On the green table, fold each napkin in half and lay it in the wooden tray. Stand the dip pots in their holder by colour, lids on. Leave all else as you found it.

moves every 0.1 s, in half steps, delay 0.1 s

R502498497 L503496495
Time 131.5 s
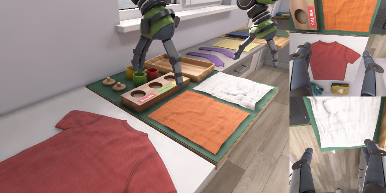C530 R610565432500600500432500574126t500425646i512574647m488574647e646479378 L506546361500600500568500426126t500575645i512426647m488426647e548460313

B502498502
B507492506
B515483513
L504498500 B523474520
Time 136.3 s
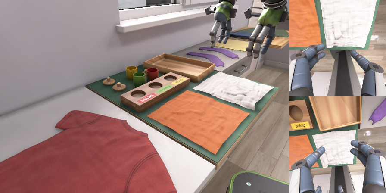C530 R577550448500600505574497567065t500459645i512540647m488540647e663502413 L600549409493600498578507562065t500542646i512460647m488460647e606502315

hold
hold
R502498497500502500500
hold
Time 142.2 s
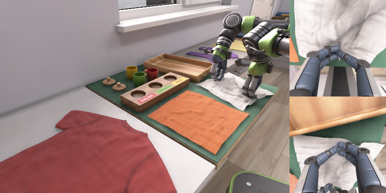C530 R581591448502600501574498567000t500496640i512504643m488504643e665524412 L601591407498600499576502564000t500506641i512496643m488495643e607524313

R510498503 L494500494t500501501i500500501m500501500
R510498503 L494500494501500498500t500502502i500499501m500500501
R508500502 L494500494t500503502i500498501m500499501
R508500502 L494500494t500503502i500498501m500498501
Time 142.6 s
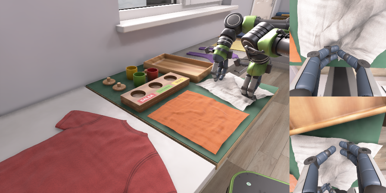C530 R582591449502600501574498567009t500486645i512513646m488513646e665524411 L600591406499600499576502565000t500508643i512495644m488494645e607524313

R510500503 L494498494
R510500503t500499500 L494498494t500502501i500498501
R508502502500500500500t500499500 Lt500502501m500499501
Lm500499501
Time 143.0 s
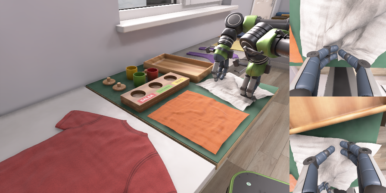C530 R583591449502600501574498567013t500484646i512514647m488514647e666524411 L598591406499600499576501564001t500510644i512493645m488493645e607524312

Rt500501500 Li500499501
L501500498
R503502499500500500500
Rt500502500
Rt500505500i500496500m500496500 L501500498t500498499i500502499m500502499
R506502501t500506500i500495500m500495500 L499500497t500488495i500510496m500510496
R510502503t500506499i500495500m500495500 L496500495t500478487i500518491m500518491
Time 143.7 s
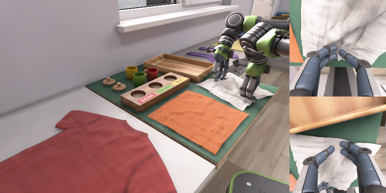C530 R583591449501600501574499567012t500484646i512513647m488513647e666524411 L598591406499600499576501565002t500511645i512492646m488492646e607524312

R511502504t500507499i500495500m500495500 L494500494t500473482i500522487m500522487
R511502504500500500500t500507499i500495500m500495500 L494500494i500520488m500522488
Ri500495500m500495500
R506500501t500506500i500495500m500495500 L497498496i500519489
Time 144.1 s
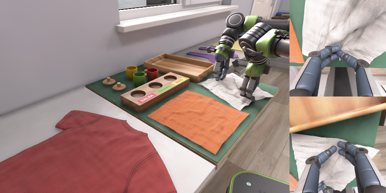C530 R585591450501600501574499567000t500490646i512507647m488507647e666524410 L597591405499600499576501565000t500505642i512497644m488496644e608524312

R504496500t500506500i500495500m500494500 L499494497
R503490499t500502499i500499499m500498499 L501488498
R503482499t500514493i500489495m500488494 L501478498
R503470499t500526484i500479489m500478488 L501470498
